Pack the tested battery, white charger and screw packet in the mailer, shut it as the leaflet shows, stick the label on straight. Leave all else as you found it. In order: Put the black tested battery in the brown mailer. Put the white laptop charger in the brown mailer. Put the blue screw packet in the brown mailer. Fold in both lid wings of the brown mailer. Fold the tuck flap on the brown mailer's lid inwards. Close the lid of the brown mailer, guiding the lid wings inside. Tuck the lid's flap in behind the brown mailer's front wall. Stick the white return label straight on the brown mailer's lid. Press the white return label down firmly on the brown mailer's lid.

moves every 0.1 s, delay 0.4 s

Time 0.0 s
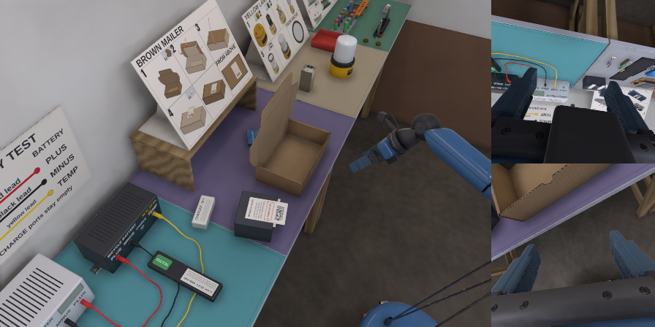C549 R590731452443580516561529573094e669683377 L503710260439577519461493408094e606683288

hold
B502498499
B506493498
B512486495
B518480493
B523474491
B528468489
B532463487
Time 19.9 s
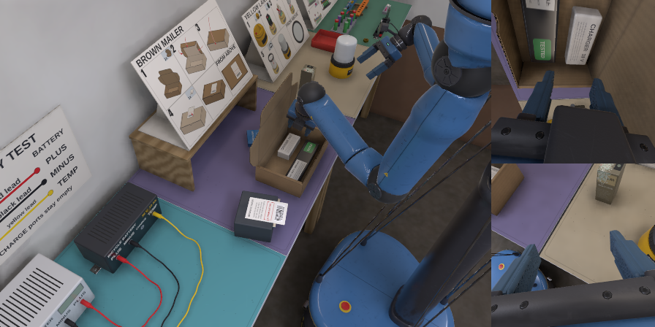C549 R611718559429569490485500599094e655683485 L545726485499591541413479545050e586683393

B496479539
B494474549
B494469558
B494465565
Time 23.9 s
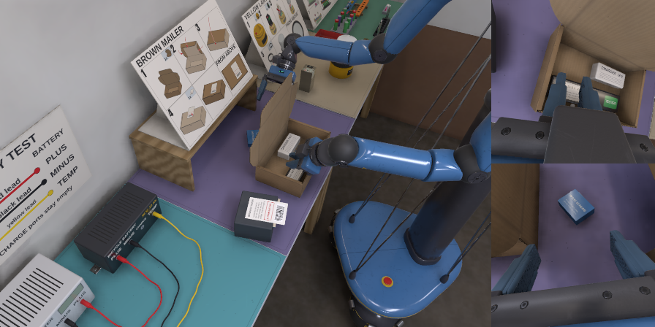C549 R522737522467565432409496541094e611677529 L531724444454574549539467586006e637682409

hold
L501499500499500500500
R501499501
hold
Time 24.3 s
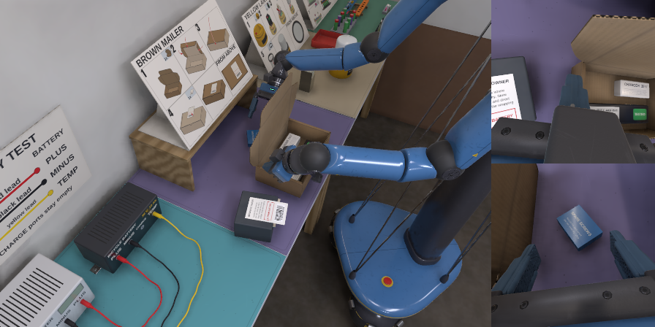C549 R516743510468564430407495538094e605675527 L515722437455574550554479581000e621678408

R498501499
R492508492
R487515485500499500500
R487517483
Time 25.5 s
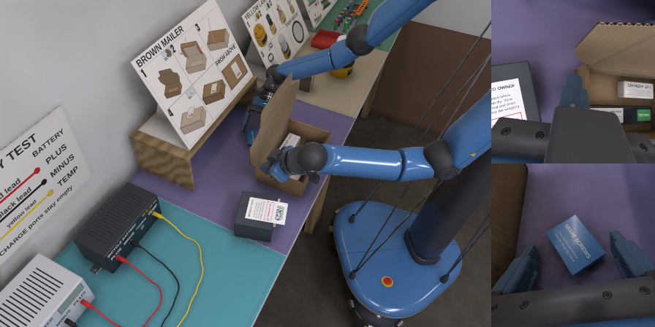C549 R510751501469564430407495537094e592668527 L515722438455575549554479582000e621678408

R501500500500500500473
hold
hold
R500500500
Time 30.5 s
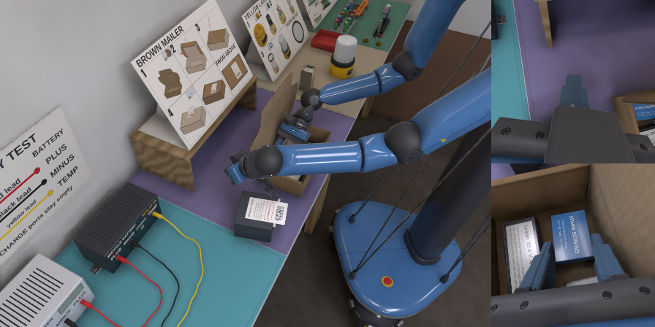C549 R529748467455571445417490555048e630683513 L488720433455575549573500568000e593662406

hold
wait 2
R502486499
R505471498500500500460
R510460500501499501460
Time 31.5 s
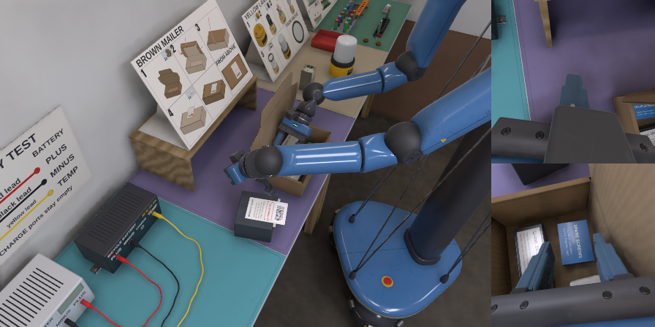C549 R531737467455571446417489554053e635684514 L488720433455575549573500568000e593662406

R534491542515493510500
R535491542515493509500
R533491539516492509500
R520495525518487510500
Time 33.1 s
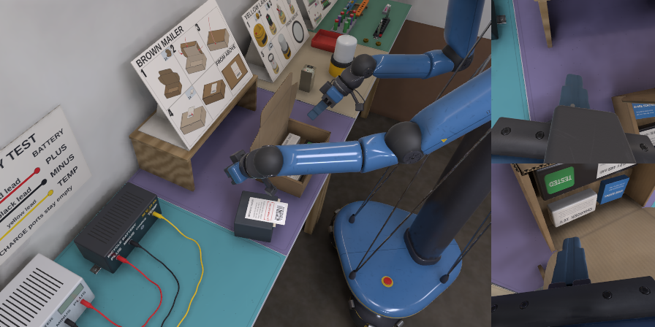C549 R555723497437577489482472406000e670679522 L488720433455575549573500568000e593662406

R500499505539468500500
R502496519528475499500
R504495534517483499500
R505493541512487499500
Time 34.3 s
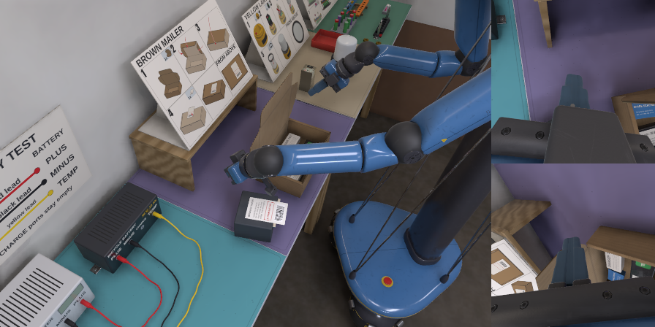C549 R556719527433574508567564462000e674678510 L489720433455575549573500568000e594663407

R479500489507492499500 L509499513
R489499491 L505500507
R497499496501499500500
hold
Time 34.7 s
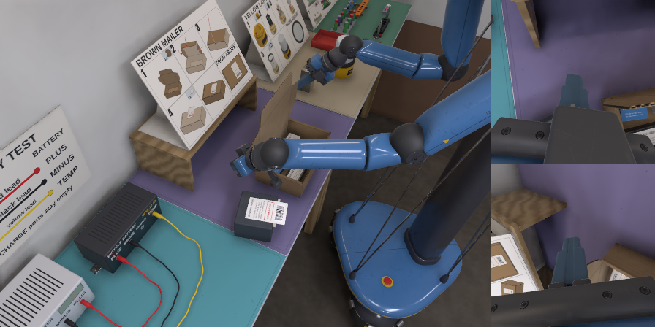C549 R543719531434574508573567485000e661682512 L493720441455575549573500568000e599667410

hold
R499500497 L503499504
R498499493 L506499507
R501499491 L509500506
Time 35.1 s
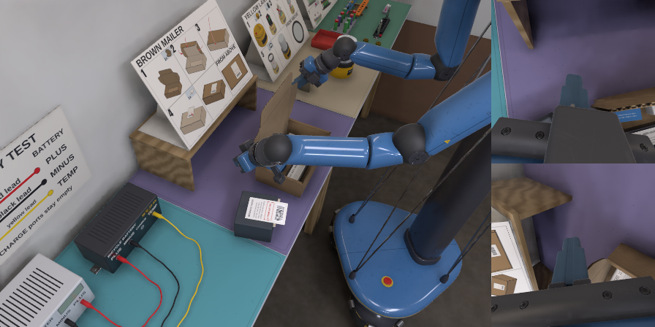C549 R541718529434574508574567490000e658682513 L494720443455575549573500568000e600667410

R506500490 L511500502
R509500491 L513499498
R509499490 L513500497
R510499488 L515500499
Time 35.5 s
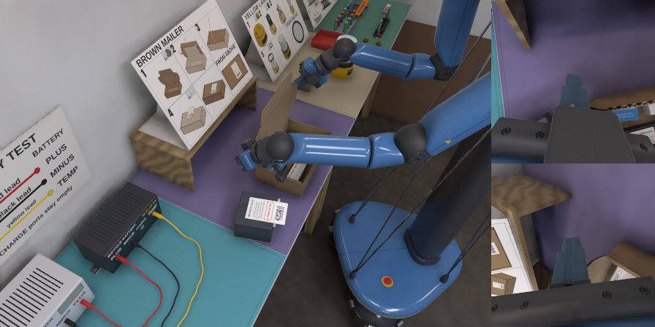C549 R540718526434574508574567490000e659682513 L496720445455575549573500568000e603669411

R510499484 L519500502
R509499479 L523499506
R507499476 L525500510
R505500476 L524500513
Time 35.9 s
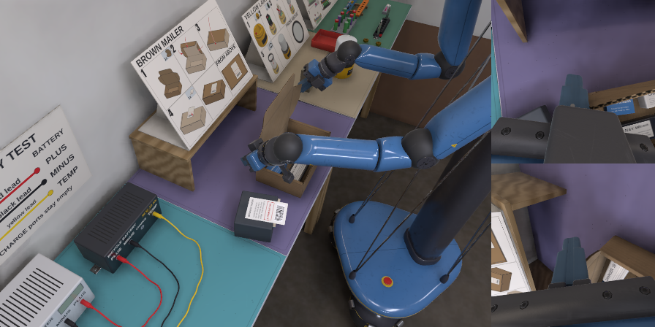C549 R545719523434575509574567490000e663681514 L502720443454575548573500568000e608673410

R501500477 L521500515
R496500479 L516500517
R491500481 L511501518
R486500485500499500500 L508501519
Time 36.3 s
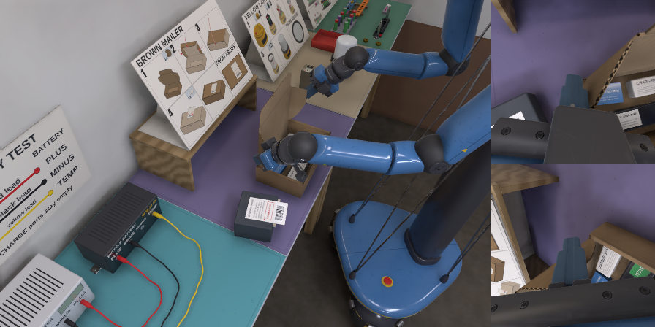C549 R548718513434574509574567490000e666680518 L512720446455575549573500568000e618677411

R485500490 L506501516500501500500
R497500499 L502500504
R512500509 L497500490
R519499518 L492500478
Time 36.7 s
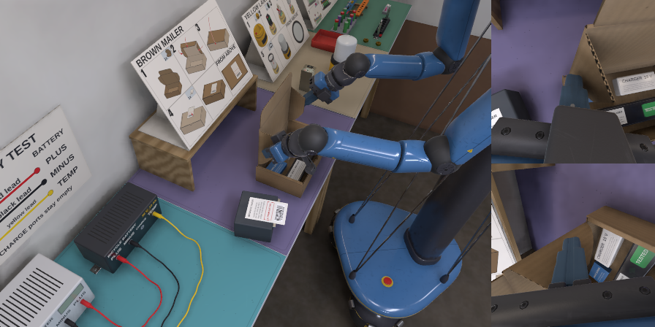C549 R545718505434574509574567491000e661682520 L517720453454574548573500569000e623679412

R520496522500500500526 L490499473500501500500
R519481518500503499500 L492496480501506500500
R517464512499506497500 L496494491502512501500
R509455504499507496500 L498492497502514501500
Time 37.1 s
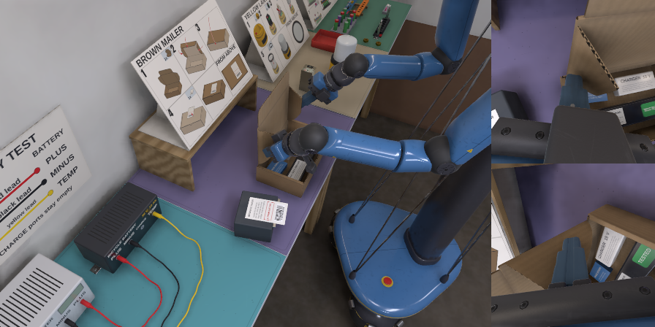C549 R548718509434574508574567491000e665681520 L516720450455575549573500568000e622679411

R500453497499507496500 L499492499502514501500
R491456487499507496500 L499492498502513501500
R483463478499507496500 L500492498502513501500
R477472469499508496500 L500493497502512501500
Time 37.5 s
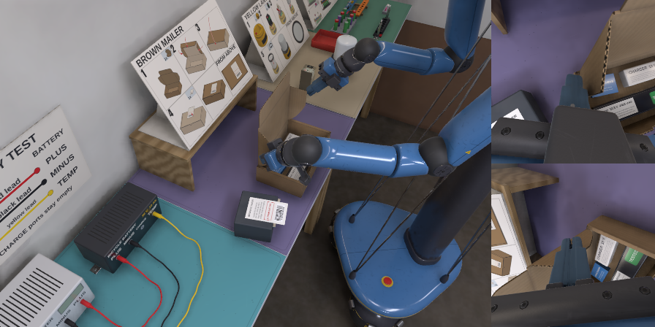C549 R555705514437577512575564485016e668680519 L514718444461573557582500557000e616676409

R472479464499508496500 L500496498502509501500
R469481465499507496500 L499497499
R467482469499506497500
R465485471499506497500
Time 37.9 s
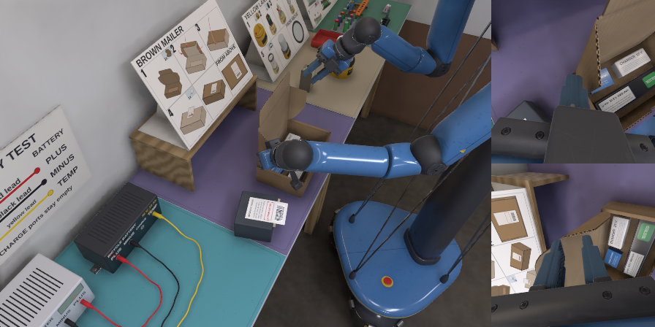C549 R548689505443580517576560475026e647684517 L514715443472570565592500539000e610673407

R465489472499507497500
R469497476499506498500 L501500500
R476505483499504498500 L500500500500501500500
R487505491
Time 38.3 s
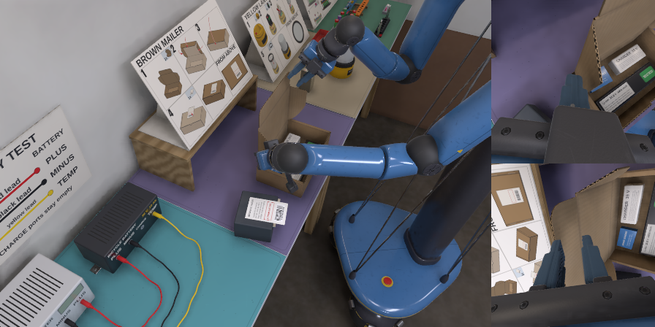C549 R534682491449583522576555467026e622681506 L513714443474570567593500536000e609673406

hold
hold
hold
R500500500 L501500500
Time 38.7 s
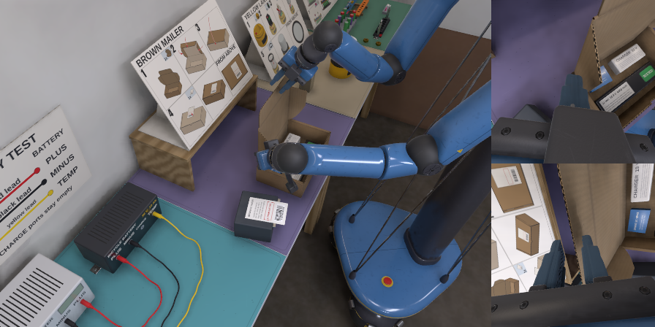C549 R523682483453585524576553461026e610677499 L513714443475570567594500535000e608672406

hold
L500500499
L500500499
hold
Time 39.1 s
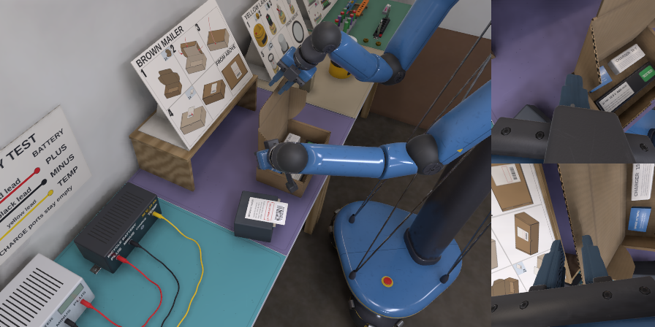C549 R523682483453585524576553461026e610677499 L514714443475570567594500535000e608672406

hold
hold
R501509500
R500518499501499501500
R500519500504499507500
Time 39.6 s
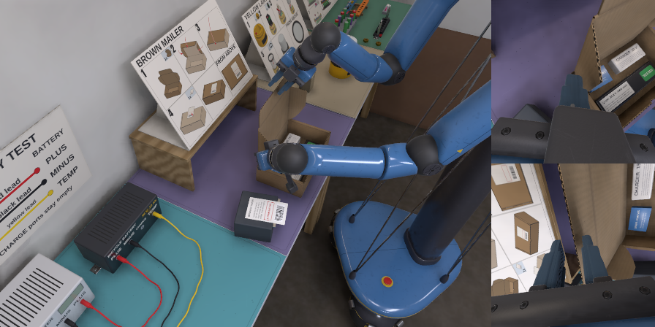C549 R523682483453585524576553461026e610677499 L514714443475570567594500535000e608672406

R500514500506500513500
R501507500508500516500 L501499500
R501501500508500517500
R502500500508500517500
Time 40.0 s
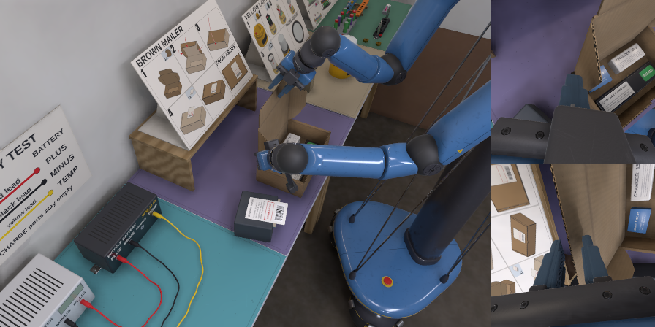C549 R523687483451584525575555463026e615678501 L514714443475570567594500535000e608672406

R504500499508500516500
R505501498508500516500
R505501498508500516500
R504502498508500516500
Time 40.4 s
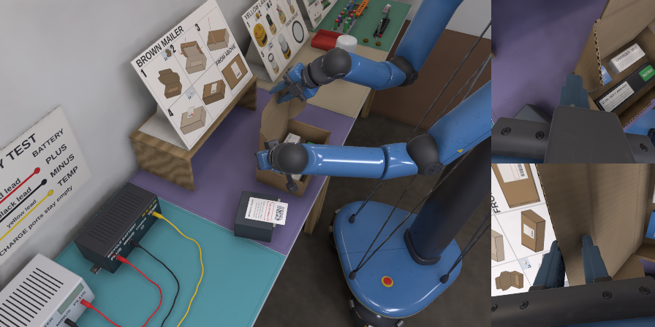C549 R523690483433566534559575470027e626682504 L514714443475570567594500535000e608673406

R504503499508500516500
R504504499509500516500
R505506498508500515500
R509514496505500509500
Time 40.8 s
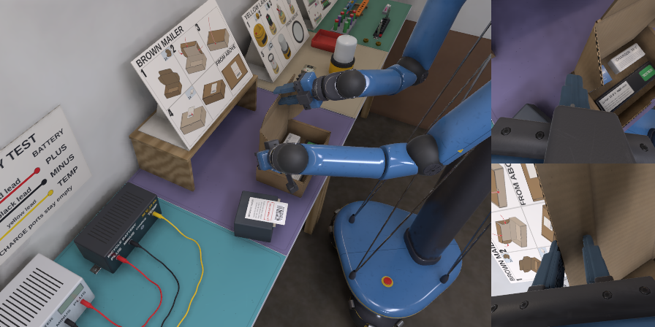C549 R525689482419543540538590480028e633683508 L514714443475570567594500535000e608673406

R513523494
R513531495
R508531497
R503529499
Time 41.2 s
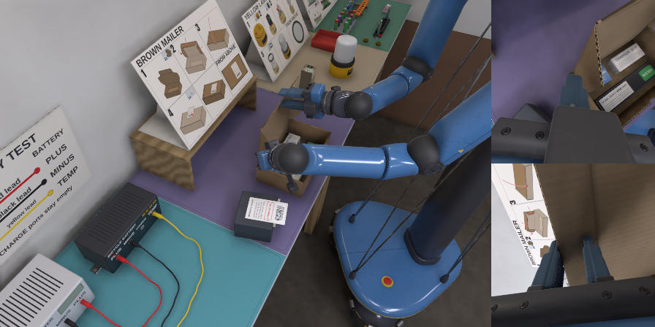C549 R528690480412517544515598492029e637683511 L514714443475570567594500535000e608672406

R499525501
R495522503
R492519505
R490515505
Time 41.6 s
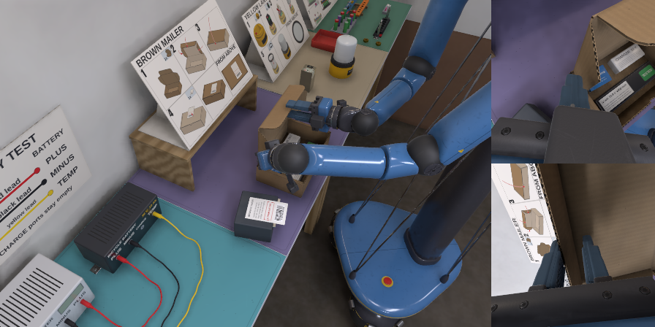C549 R533701478412516544515599493027e638684511 L514714443475570567594500535000e608673406

R492509505499500498500
R503497499498500495500
R513484494496500492500
R515472493494500488500
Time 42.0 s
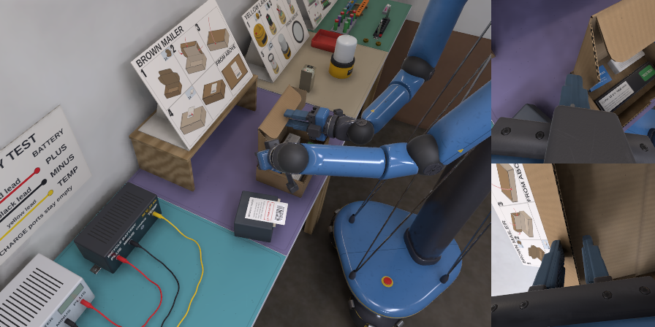C549 R531709479412516544514599493027e637683510 L514714443475570567594500535000e608673406

R514467494492501485500
R518470492492501483500
R522477492493499483529
R523486510499495485500
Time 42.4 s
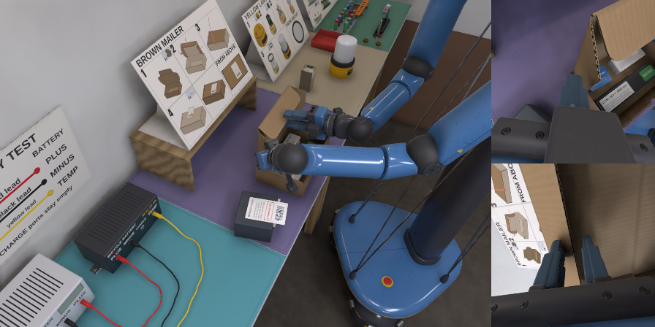C549 R534705478413525543523597489026e639684512 L514714443475570567594500535000e608673406

R522494532506491488500
R522498543509489489500
R521499544509488490500
R516501543509487490500
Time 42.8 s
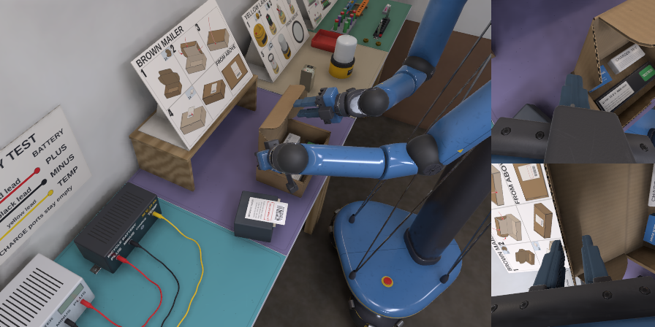C549 R542694475421549538545587480026e640684513 L514714443475570567594500535000e608673406

R509504543509487490500
R500507542509487491500
R493510539509487492500
R482512528508487492500
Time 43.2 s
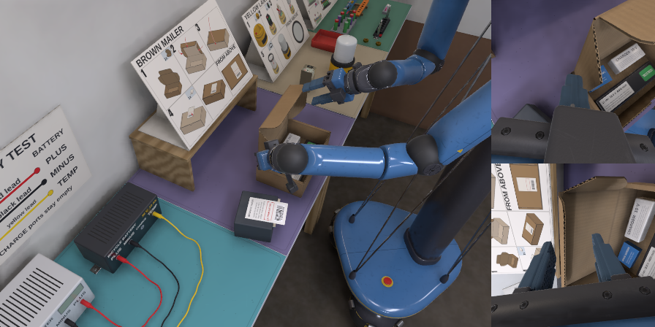C549 R551693493424558531561579501055e655682526 L514714443475570567594500535000e608673406

R472513516508486492500
R469511505507488493500
R473508499506491495500
R484504497503495498500
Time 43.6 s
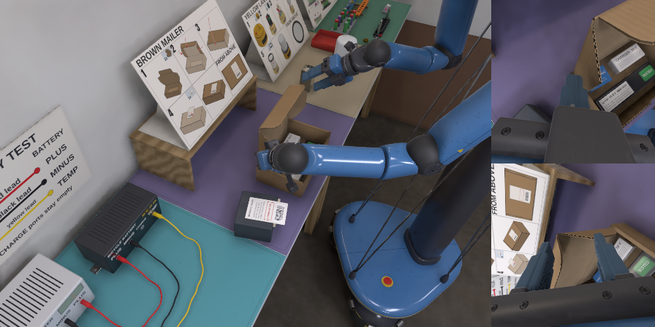C549 R550697511428565524569569524055e664681523 L514714443475570567594500535000e608673406

R495501499
R501499500500500500500
hold
hold
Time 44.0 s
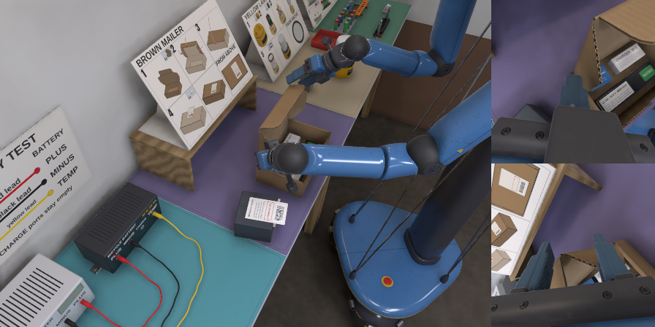C549 R538701513430569518569559541055e654683518 L513714443475570567594500535000e608673406

R499505494 L508501508500499500500
R499509487 L515502516
R505508485 L517503513500499500500
R512507485 L516503506
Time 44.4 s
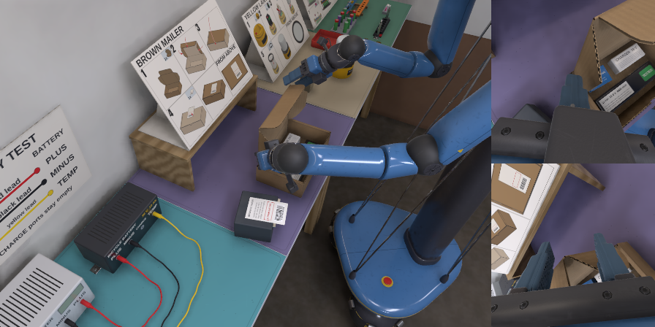C549 R538701513430569518569559541055e654683518 L514714443475570567594500535000e608673406

R516508485 L515505500
R517509485 L514507497
R519509486 L513510495
R521511486 L513512494
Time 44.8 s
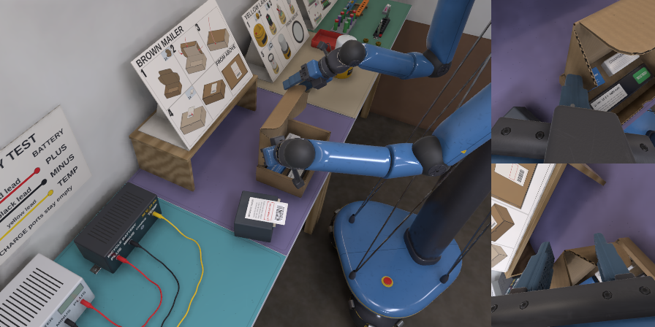C549 R539703508430569518569560541055e655683519 L520715448474570567593500537000e616676408

R523513487 L513513493
R525516487 L513515494
R526518488 L513517494
R525520489 L513517491500499500500
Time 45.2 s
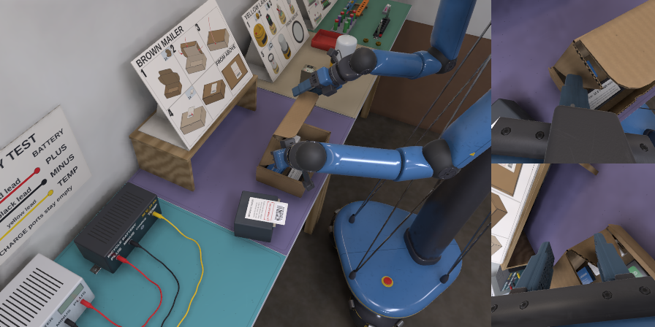C549 R547706502430569518569560541055e661681524 L526718446474570567593500537000e622679407

R522521493 L515509481498496499500
R519520497 L521499473496493497500
R515516499 L532488477495491497500
R511512500 L542480490495491497500
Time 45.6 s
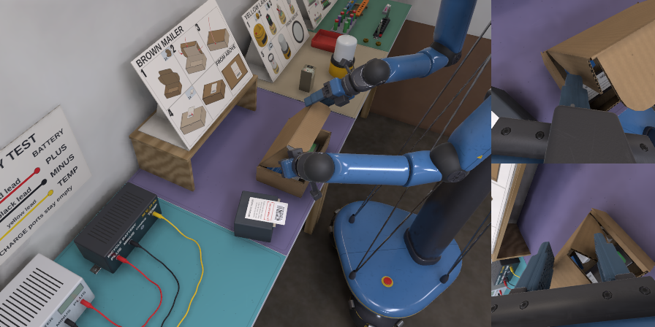C549 R557713497430569518569560541055e665679532 L532725443474570567593500537000e628680407

R507508501 L544485510495491497500
R504505501 L541495527496491497500
L536502538496491497500
L531506543496491498500
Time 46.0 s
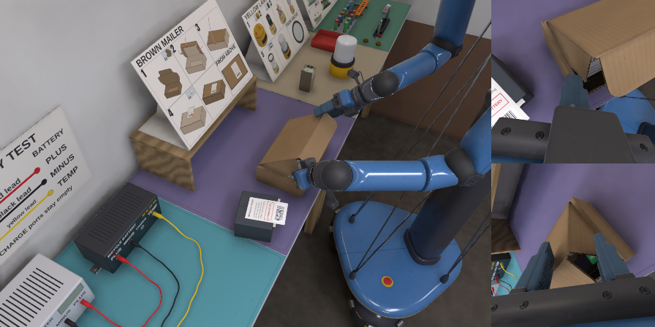C549 R564721495430569518569559541055e667678537 L543723434469574559588499547000e644683407

L525507546496491498500
R501500500 L519508546497492498500
R501501500 L505512532
R501502500 L492517515
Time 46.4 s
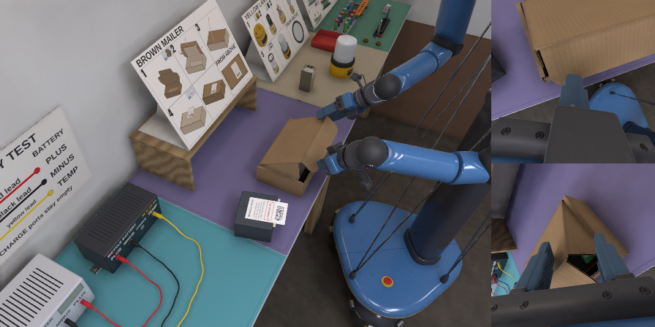C549 R566723495430569518569559541055e667677537 L560722446465580549581499559000e661683406

L487515507
R501501500 L487510506500500500500
R502502501 L488508505
R503505501 L491508504
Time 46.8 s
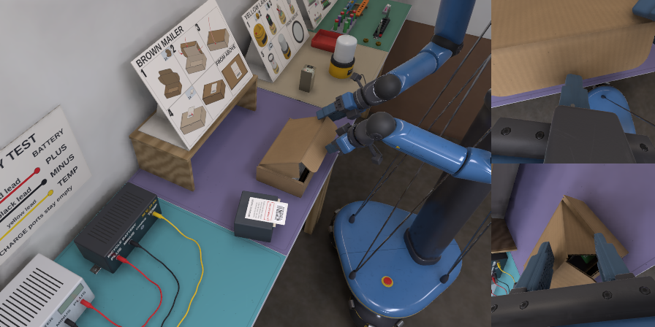C549 R566723495430569518569559541055e667677538 L565726462462582543575501566000e660683404

R505509502 L495510502
R507511502 L498511500
R507513503 L500510499
R507513503 L501508499
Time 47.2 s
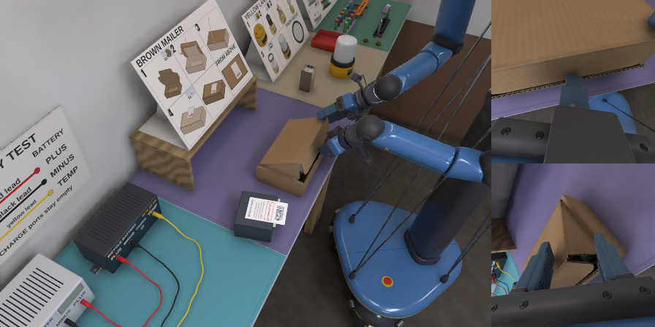C549 R567724495430569518569559541055e667677538 L561731464462582543575500566000e655684406

R505509503 L501504499
L500500500
hold
hold
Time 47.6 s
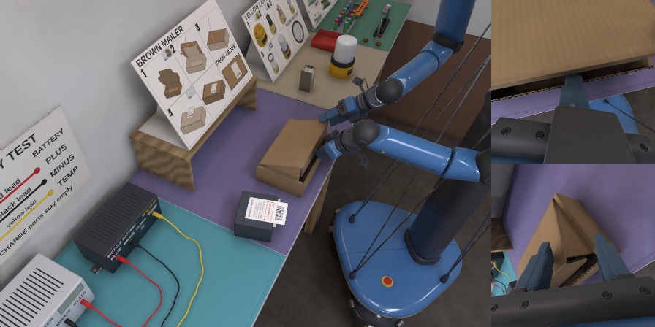C549 R569728496430569518569560541056e668676540 L560736464462582543575500566000e655684406

R504506500500502499500 L503497499
R506509499500504499500 L508495496
R505512498 L512490494
R504513498 L513486492501499500530
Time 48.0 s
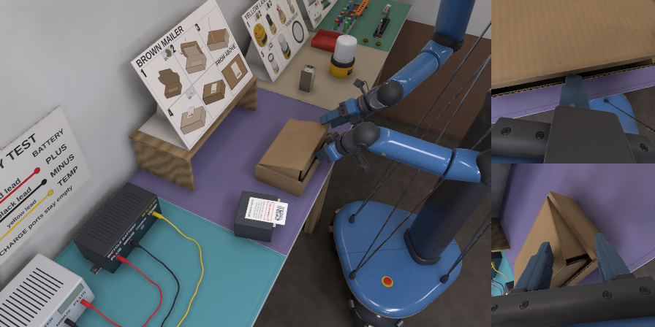C549 R570729496430569517569560541056e668676541 L561737464462582543575500566000e656684406

R503515499 L508491486505493499500
R502515499 L502498481509488497500
R501514499 L500501479511486497500
R500512499 L499501478512486497500
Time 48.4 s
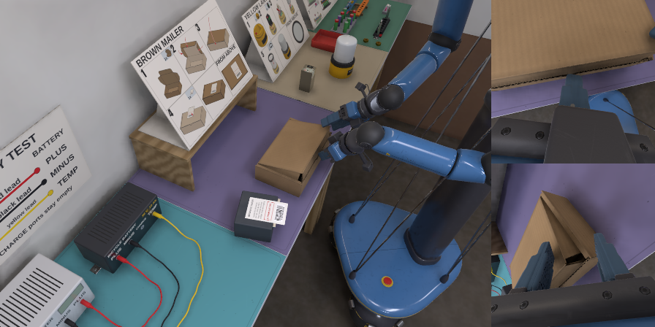C549 R572734496431569520571560538055e666677541 L564734462462582543575500566000e661683404

R500508500 L498501478512486497500
R500503500 L497501479512487497500
R500493500 L496501480512487496500
R500484500500500499460 L494501480512487496500
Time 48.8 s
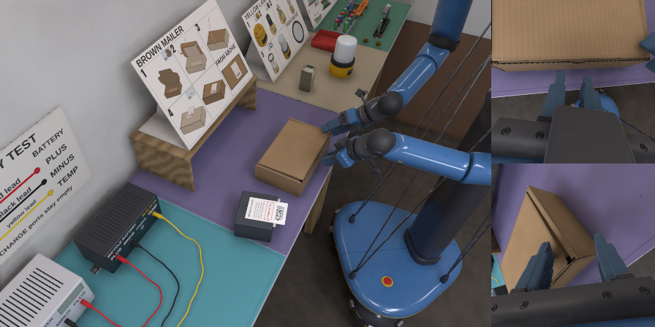C549 R572740495431569520571559539055e664677541 L566732454457577547562488578030e668682404

R498480501500501499460 L492501480512487496500
R496481502498502499460 L491502480513487496500
R493482503496502498500 L489501481513488496500
R491484504495503496500 L488501482513489495500
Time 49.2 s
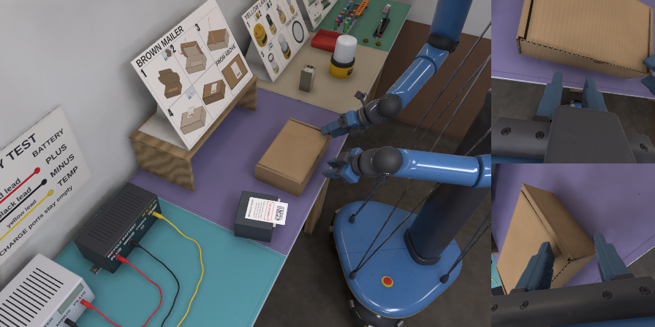C549 R572739495431569520571559539055e665677541 L564733444451571551544469584030e672682406

R488488505494505495460 L488501482513489495500
R486493506493506495500 L487501481514489495500
R486496507493507495500 L487501481514489495500
R486497507493507494500 L487501482514489495500
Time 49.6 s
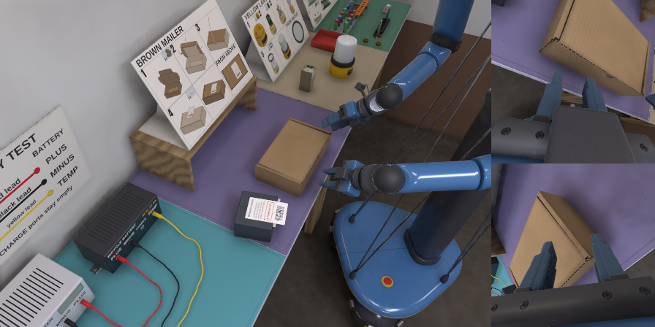C549 R570731496434572519573558534034e668677538 L560733436446564555526450583030e669682409

R486498507493507494500 L487501482514490494500
R486498507493507494500 L487501481514490494500
R486498507493508494500 L488501481515491495500
R485497507493508493500 L488501482515491495500
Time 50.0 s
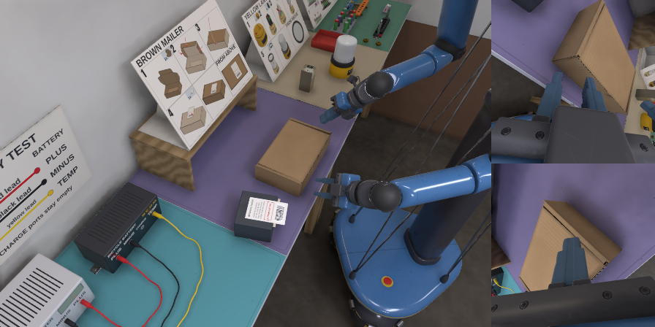C549 R564728499442579517581555521000e667679529 L554734428441556558508432573030e664683411

R485497507493508493500 L487501482515491494500
R486497507494508494500 L487501481515492494500
R486497507494508494500 L487500481515492494500
R486497507495508493500 L488500481515492493500
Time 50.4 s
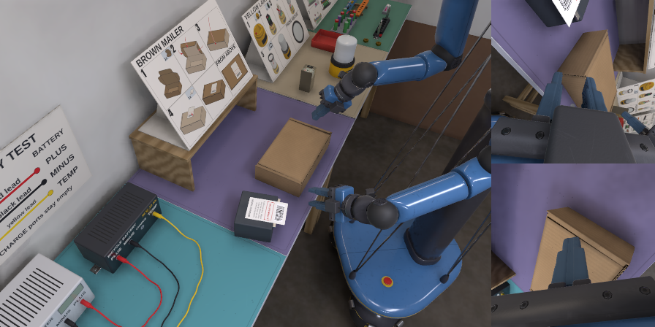C549 R558727502451586513587549506000e660682522 L549734419437547561492417555030e657684410

R487497506495507493500 L488501482516493493500
R489498505496506494500 L488501482515494494500
R490498505497506496500 L490500484513495495500
R492498504497505496500 L492500488510496496500
